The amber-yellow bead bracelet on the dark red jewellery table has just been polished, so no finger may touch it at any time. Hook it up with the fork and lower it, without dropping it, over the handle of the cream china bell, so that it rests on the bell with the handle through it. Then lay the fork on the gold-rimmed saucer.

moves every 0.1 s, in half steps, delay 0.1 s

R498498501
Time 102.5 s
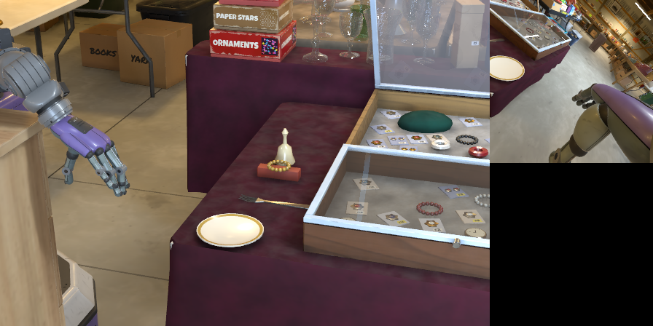C524 R431658591500600500595500469093t515490622i521603619m504605623r487605619l472601598e392612617

Rm500499500
Ri498500500m500485501r500493502l500498501
Ri496500500m500461494r500464501l501481507
Ri495500500m501443477r501442485l504457503
Rm502450466r503440464l509440482
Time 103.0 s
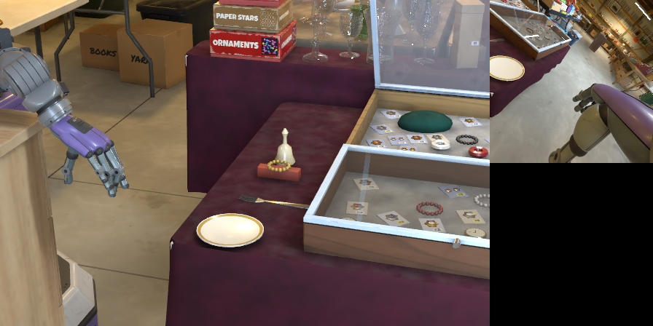C524 R431658591500600500595500469085t515490622i518603619m504576621r487581623l472589604e392612617

Rm502472471r504463462l509453467
Rm501490485r503485473
Rm501497494r501497492l502495488
Rr500499494l502498494
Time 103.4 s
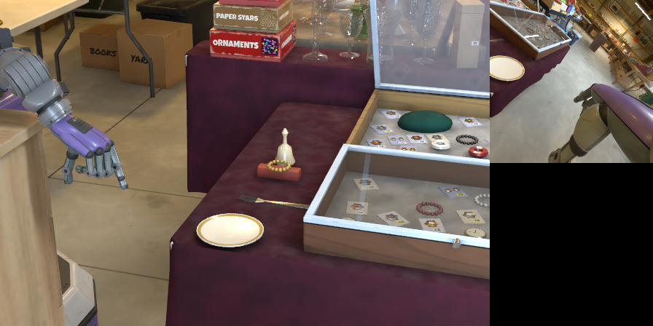C524 R431658591500600500595500469065t515490622i516603619m506537589r491532582l481533575e391612617

R508498507t500504500i500497501
R520498520500498500500t500508500i499494502
R538500539500494500500t500510500i499491502r500500499
R554500554500492500500t500510499i499490502
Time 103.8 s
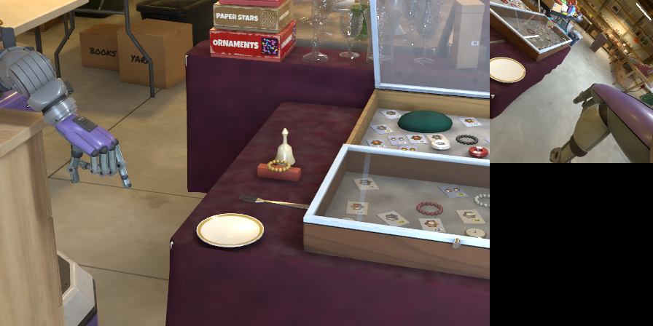C524 R434658593500600500595500470057t515496622i515599620m507536587r491531578l482532571e393612619

R567500567500490500500t500509496i500491498
R575502574500488500500t500511489i500491493
R578508579500484500500t500510487i500491488
R580514577502480499500t501510489i501491486
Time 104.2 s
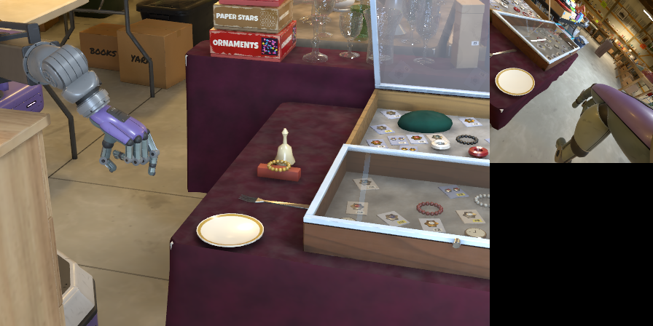C524 R448659607499600500597501477036t515510615i515586617m507536587r491531578l482532570e404612628

R579520576502476499500t501509493i502491491
R577526574500474497500t501509495i502490495
R575532574500472497500t501510497i501490499
R573538572502468499500t501506499i501495500
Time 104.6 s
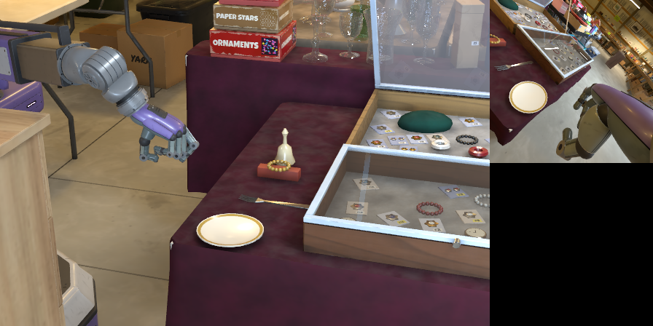C524 R464664623500600500600500494018t517522605i517573605m507536587r491531578l482532570e417616638

R572544571500464500500t501504500i501495500
R571546569500462500500
R571548569502462499500i500497500
R571548569502462499500t500502500
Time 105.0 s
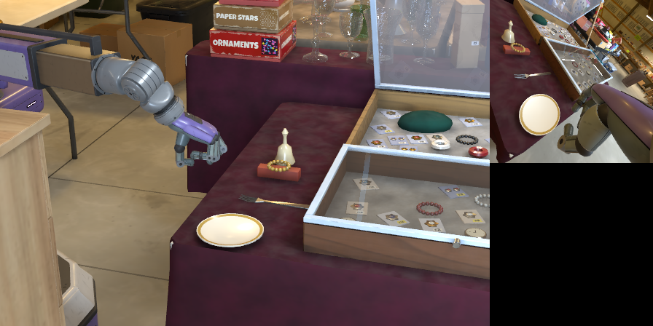C524 R479673637499600500598501519010t518527604i518567605m507536587r491531578l482532570e431623644

R571550569502462499500t500498499
R568548569500462497500t500503498i501494498m500499498r500499497l501500499
R568548569500462497500t500501500i500500499m499500500r500500499l500501500
R571548569502462499500t500502500i500498499
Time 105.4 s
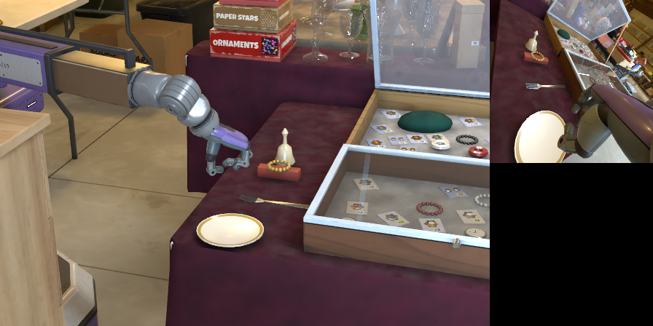C524 R493683652500600500589500545006t518529603i518564604m507536586r491531577l482532570e447632649

R570550568500464500500t500500501i500503501m500501501
R570550568500466500500i500502501l501500501
R568550569502470499500
R567550567502474499500
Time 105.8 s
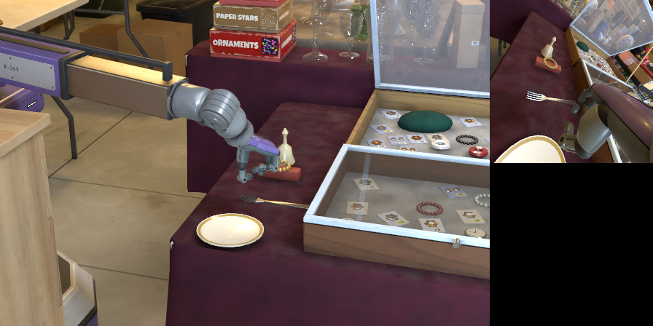C524 R508694666499600500575501566007t518529604i518566605m506536587r491531578l482532570e466641656

R563552562502478499500
R560548558502482499500
R548540549500486497500
R534528534499490498500
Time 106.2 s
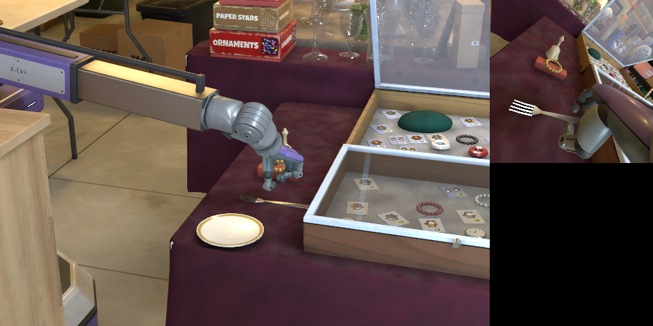C524 R521705679499600500564500577007t518529604i518566605m506536587r491531578l482532570e482651664

R517514519
hold
hold
hold
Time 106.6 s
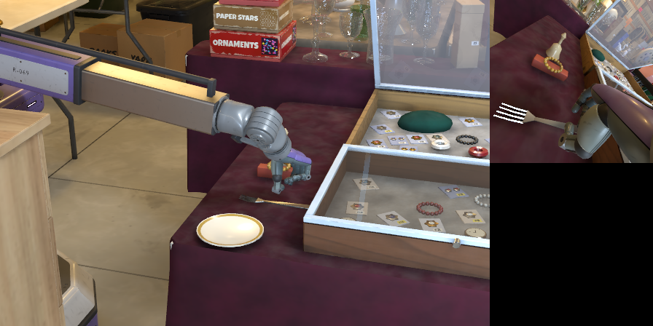C524 R525708682500600500562500579007t518529604i518566605m506536587r491531578l482532570e487654668

hold
hold
hold
R497496500
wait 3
R496512498
R494526499
R493538500
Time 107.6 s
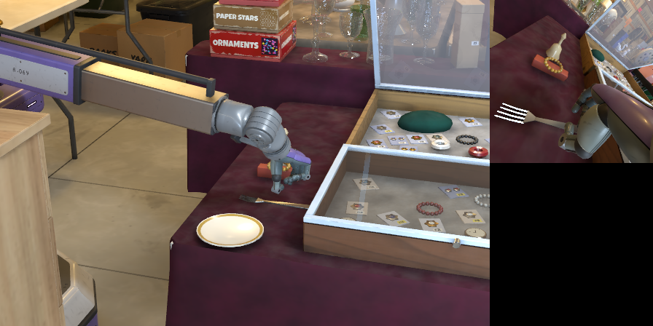C524 R524709682500600500562500579007t518529604i518566605m506536587r491531578l482532570e487655668

R494540502502498499500
R496534501
R497526500
R499518498
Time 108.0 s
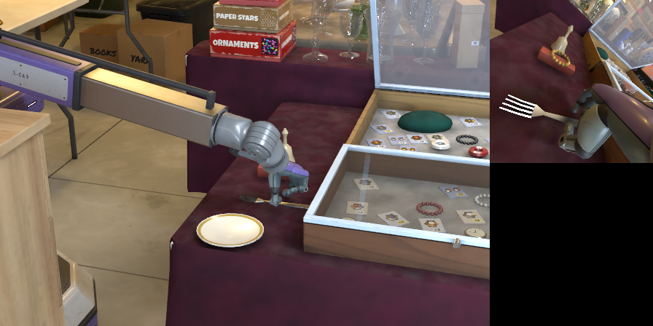C524 R523717682500600500561500579007t518529604i518566605m506536587r491531578l482532570e486662667

R500514500
R500508500
hold
Ri499501501
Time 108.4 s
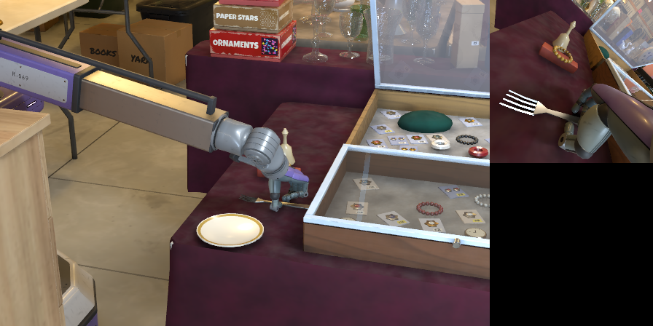C524 R524720683500600501561499579007t518529604i518566604m506536587r491531578l482532570e487665667

hold
Ri499501502
Rt500504500i500498501
Rt500505500i500496501
hold
Rt500503500i500496500
Ri500496500
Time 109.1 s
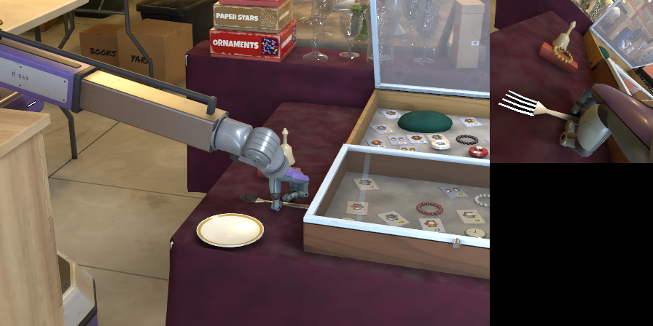C524 R524720683500600501561499579001t517533604i518563604m506536587r491531578l482532570e487665667

Rt500502500i500496500
Rt500502500i500496500
Ri500500501
Rt500501499i500498499m500500499l501500500
Rt501503498i501496498m500498496r500499496l501499497
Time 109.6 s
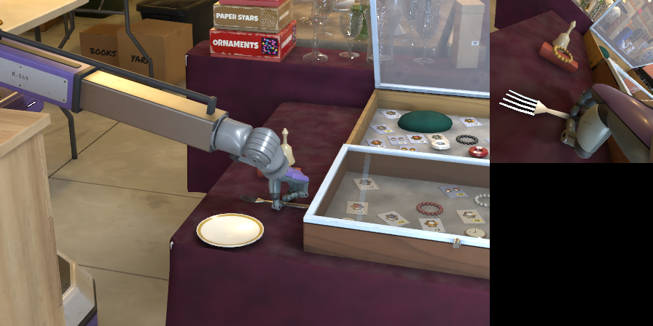C524 R524720683500600501561499579000t517535604i519559604m506536587r491531578l482532570e487665667

Rt501505497i501494497m500498496l502499496
Rm500498496r500499496
Rt500506498i501494498m500498496r500499496l502500496
Rm500498496r500499496l501499496
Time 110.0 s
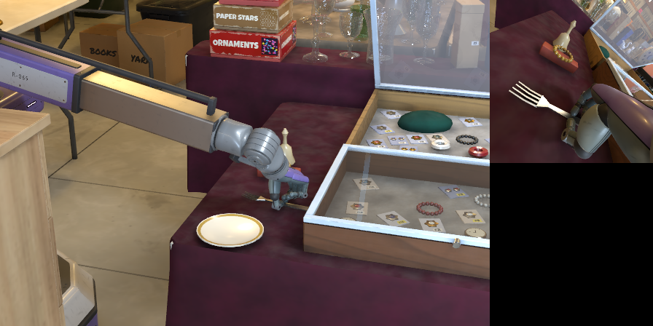C524 R524720682500600501561499579000t518537603i519558603m507534582r491530575l483531566e487665667

Rm500499496r500499496l501499496
Ri501494497m500499496r500499496l501500496
Rm500499496r500499496l501500497
Rm499499501r500499502l501500502
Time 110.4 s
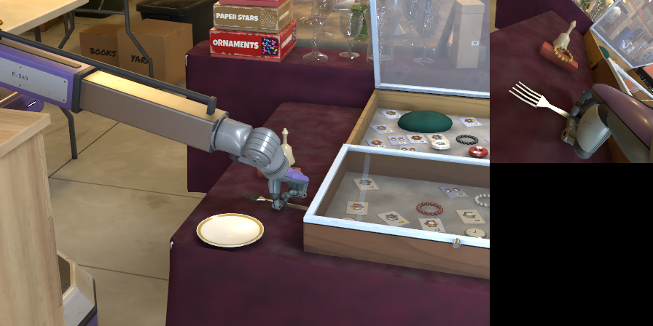C524 R523720682500600501561499579000t518537604i519558603m507532577r492529569l483530560e487665667

Rt500504497i501495497m499501503r499501504l501501503
Rl501501503
Rm500501503r499501504l501501503
Ri501495498m500500502
Rr500500503
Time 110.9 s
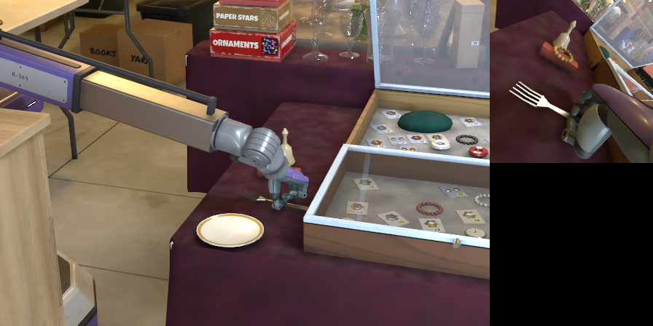C524 R523720682500600501561499579000t518537603i519558603m506533580r491530574l484531563e486665667

Ri501496498m500500502r500500502l501500502
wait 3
R498494501
R498486501
R497478500m500500502r500500502l499499502
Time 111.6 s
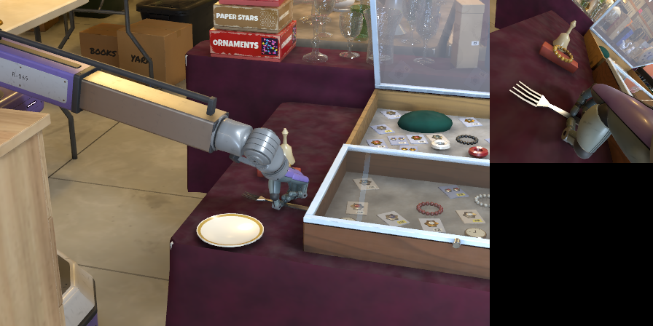C524 R523720682500600501561499579000t518537603i520558603m506533582r491530578l485531566e486665667

R497470500
R499458498
R500446500m500500502r500500502l499500502
R500440500
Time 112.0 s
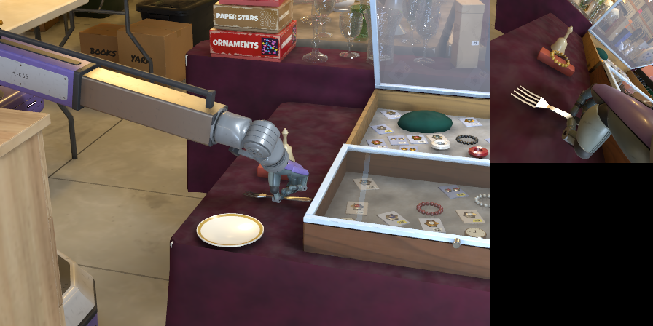C524 R523714682500600500561500579000t518538603i520558603m506533584r491530580l484530568e486660667

R498436501
R497428500
R497416500500502500500
R496416501500510500500
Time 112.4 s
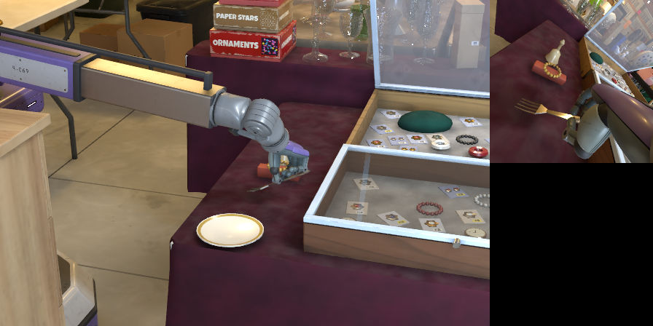C524 R523701683500600500561500579000t518538603i519558603m506533585r491530581l483530569e486648668

R492422503499518498500
R489448506496528498500
R487476510496536498500
R487492510498538497500
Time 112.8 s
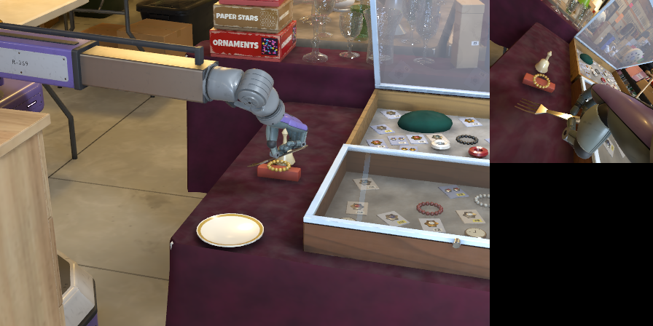C524 R522687683501600499570500571000t518538603i519558603m506533585r491530581l483530569e482636671

R486496508498538497500
R486498508496540498500
R485498509496540498500
R485498509495538496500
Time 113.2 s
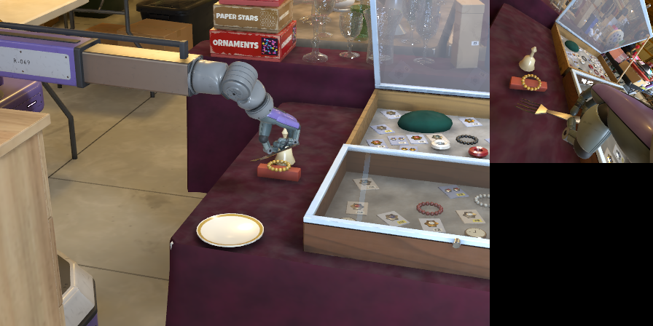C524 R520686685501600496587500549000t518538603i519558603m506533585r491530581l483530569e473635678

R486498511495538496500
R486500511494538499500
R485500509494538499500
R486498508494538499500
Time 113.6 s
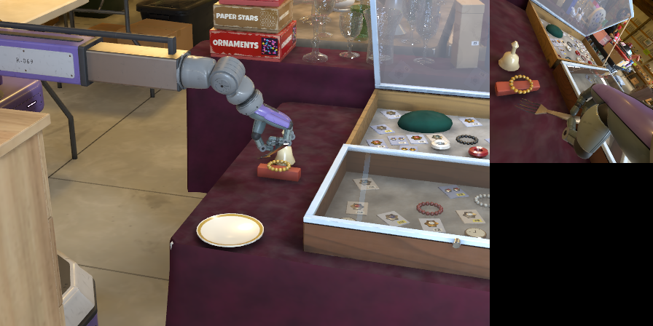C524 R517686687501600493597500523000t518538603i519558603m506533585r491530581l483530569e466635688

R486498508494538499500
R487498513494538499500
R486498511494538499500
R487498510496538501500
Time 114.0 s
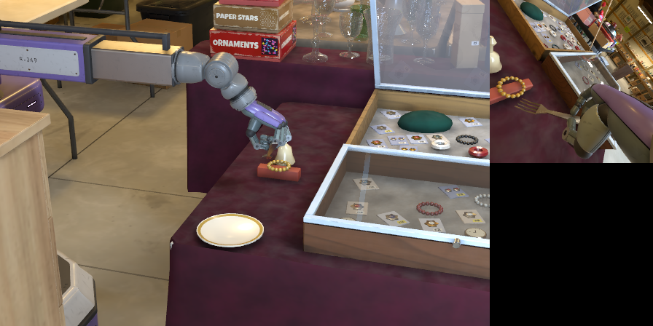C524 R515686688499599489600500496000t518538603i519558603m506533585r491530581l483530569e463635698

R488498507497534500500
R492498506497524500500
R494498505497516500500
hold
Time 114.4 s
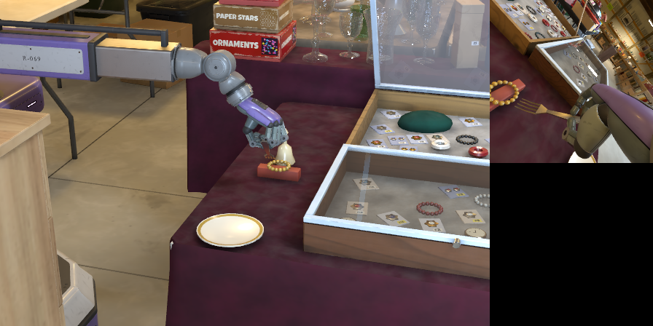C524 R513687690497599487596500473000t518538603i519558603m506533585r491530581l483530569e462636705

R497498500498504501500
hold
R497498500500500500500
hold
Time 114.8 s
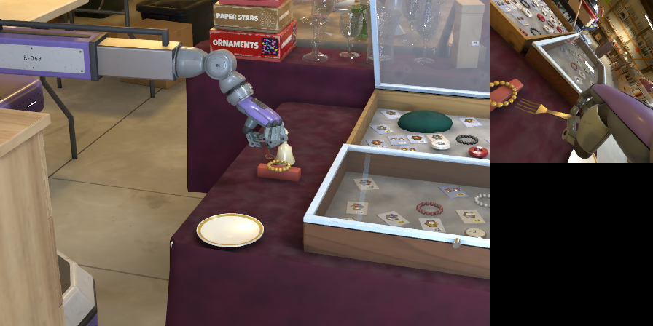C524 R512687690496599486595500469000t518538603i519558603m506533585r491530581l483530569e462636707

R500500510500504497500
R502506526500514493500
R506514541500516493500
R509522548499510496500
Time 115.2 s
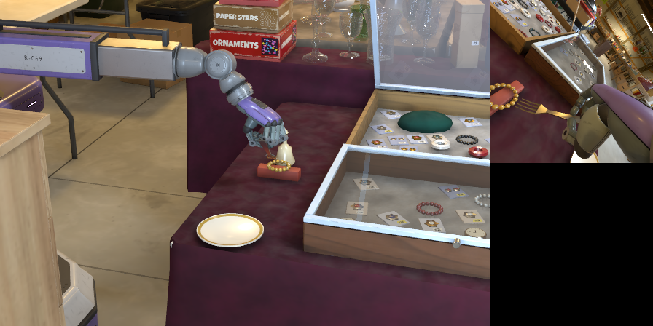C524 R513687693497599487594498465000t518538603i519558603m506533585r491530581l483530569e462637710

R510526543500504500500
R509528531
R506526518
R501524512
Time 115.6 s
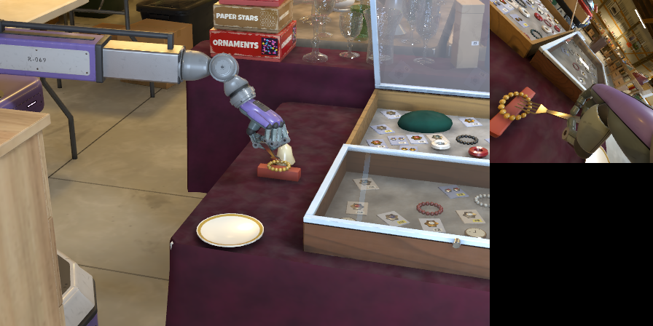C524 R515693701498599486592496461000t518538603i519558603m506533585r491530581l483530569e464642718

R501520512
R504512515
R505508516502500499500
R504508515503500498500
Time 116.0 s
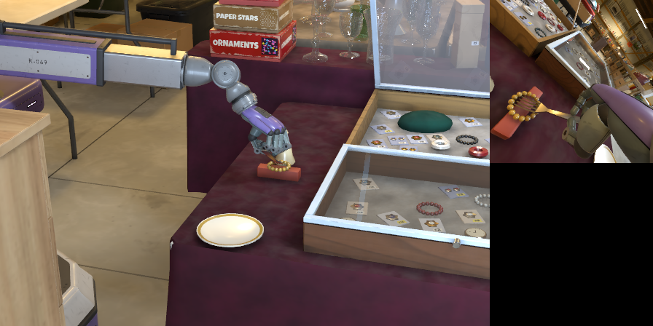C524 R516697704498599486592497461000t518538603i519558603m506533585r491530581l483530569e465646721

R503514513508500497500
R501520512512500496500
R500524507521500494500
R500522503528500491500
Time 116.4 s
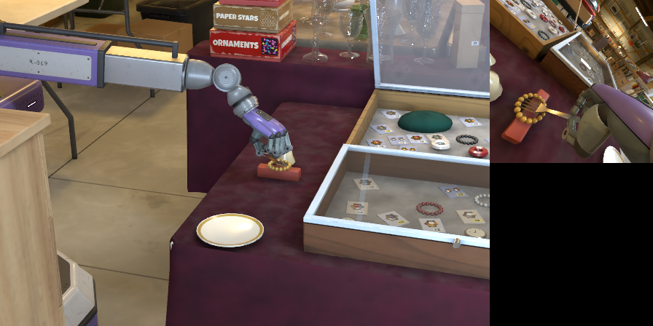C524 R517701707500600491592497461000t518538603i519558603m506533585r491530581l483530569e465648721

R499522498533500487500
R498522497536500488500
R496518495536500488500
R498514494537500486500
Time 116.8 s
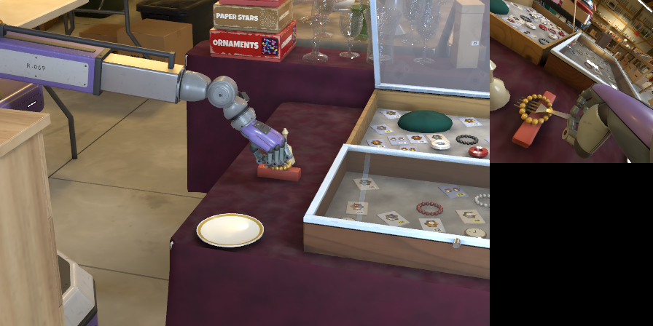C524 R517706709507599513592499460000t518538603i519558603m506533585r491530581l483530569e462653713

R497508492536500488500
R497498492533500490500
R496488495530500490500
R498482497527500489500
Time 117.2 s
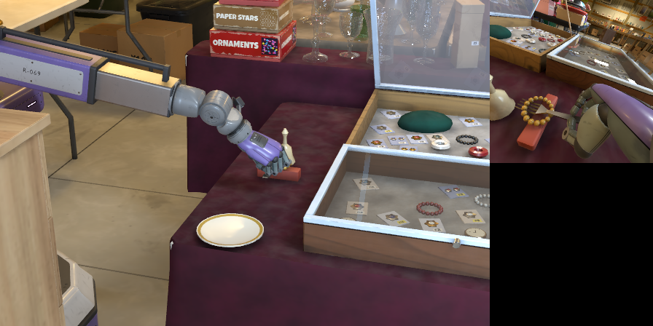C524 R517708709514592536592501460000t518538603i519558604m506533585r491530581l483530569e459658704

R498478501523500490500
R498474501520500493500
R499470506518500494500
R502466509516500495500
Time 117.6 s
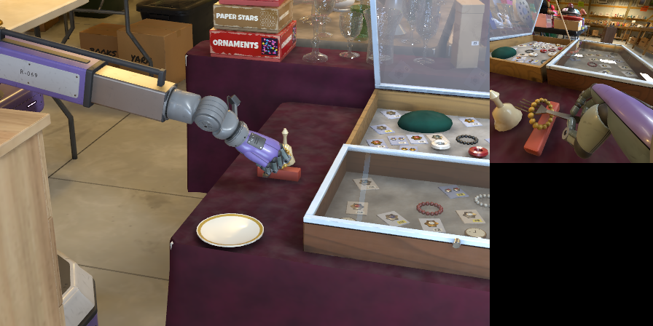C524 R517704709520584551592502460000t518538603i519558604m506533585r491530581l483530569e457658698

R503466510515500496500
R502468509510500497500
R500478507
R500488503
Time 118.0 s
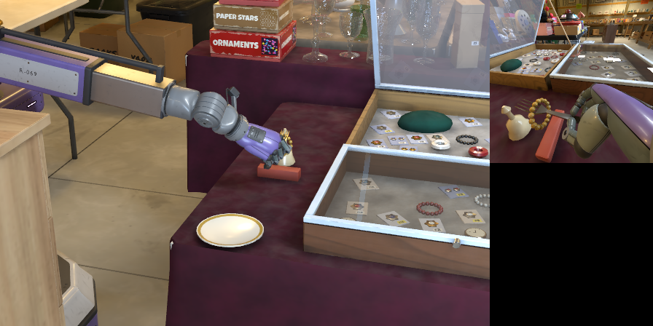C524 R518697711522578559592504461000t518538603i519558604m506533585r491530581l483530569e456655697

hold
hold
hold
hold
